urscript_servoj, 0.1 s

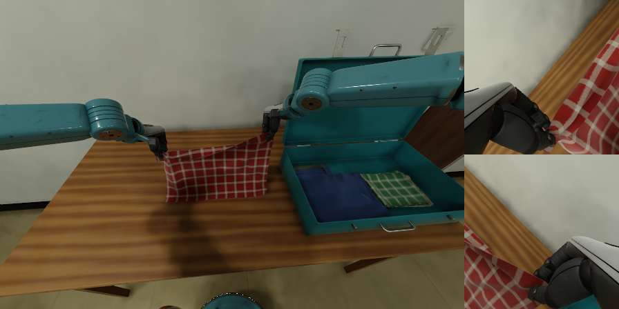R joints 120 32 -122 95 81 -42 58, 584 -119 244, -5 10 -99, 97 26 -3, 0, tips 14 38 125, 23 50 125, 3 48 126. L joints 111 53 -114 111 59 -55 65, 542 237 204, -2 1 -100, -100 10 2, 0, tips 15 -37 125, 22 -50 125, 4 -51 126. Torso joints 300. Base. Head 0 46. Camera 152 0 596, 70 0 -72, 0 -100 0
servoj([2.0906, 0.5577, -2.1235, 1.6593, 1.4080, -0.7250, 1.0144]) # right
rq_move(255) # right
set_thumb([0.014, 0.038, 0.125]) # right
set_index([0.023, 0.050, 0.125]) # right
set_middle([0.003, 0.048, 0.126]) # right
servoj([1.9329, 0.9278, -1.9901, 1.9299, 1.0351, -0.9574, 1.1274]) # left
rq_move(255) # left
set_thumb([0.015, -0.037, 0.125]) # left
set_index([0.022, -0.050, 0.125]) # left
set_middle([0.004, -0.051, 0.126]) # left
set_torso([0.300])
set_base([0.000, 0.000, 0.0000])
set_head([0.0003, 0.7970])

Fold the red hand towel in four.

servoj([2.0575, 0.5463, -2.1225, 1.6202, 1.3811, -0.6939, 1.0130]) # right
rq_move(254) # right
set_thumb([0.016, 0.051, 0.121]) # right
set_index([0.021, 0.041, 0.122]) # right
set_middle([0.004, 0.044, 0.124]) # right
servoj([1.9058, 0.9161, -1.9902, 1.8995, 0.9994, -0.9297, 1.1359]) # left
set_thumb([0.016, -0.049, 0.121]) # left
set_index([0.021, -0.043, 0.122]) # left
set_middle([0.004, -0.048, 0.124]) # left
set_head([0.0003, 0.7957])
